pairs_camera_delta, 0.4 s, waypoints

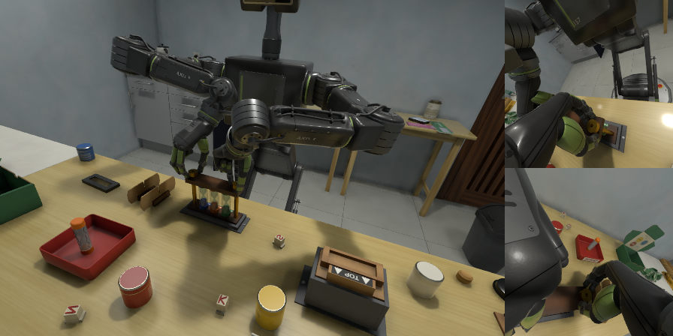R -162 7 662, -7 87 48, -79 24 -56, 26, tips 15 26 124, 24 67 125, 6 67 125, -10 43 55, -22 42 50. L -41 37 622, -7 87 48, 36 47 -81, 25, tips 15 -25 124, 25 -66 126, 7 -64 127, -9 -41 57, -22 -41 52. Base. Camera 466, 7 -88 -48

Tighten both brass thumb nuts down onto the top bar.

R: position x=+1 y=-1 z=+0 rotation rx=+3.6 ry=-39.6 rz=-21.7 grip=+1 thumb thumb_x=+0 thumb_y=+0 thumb_z=+0 index index_x=+0 index_y=+0 index_z=+0 middle middle_x=+0 middle_y=+1 middle_z=+0 ring ring_x=+0 ring_y=-1 ring_z=+0 little little_x=+0 little_y=+0 little_z=+0 | L: position x=+3 y=+0 z=+0 rotation rx=+3.6 ry=-39.7 rz=-22.4 grip=+4 thumb thumb_x=+0 thumb_y=+1 thumb_z=+0 index index_x=-1 index_y=-3 index_z=-1 middle middle_x=+0 middle_y=-6 middle_z=-1 ring ring_x=-1 ring_y=+1 ring_z=+6 little little_x=+1 little_y=+2 little_z=+5 | base forward=+0 left=+0 turn_left=+0.0
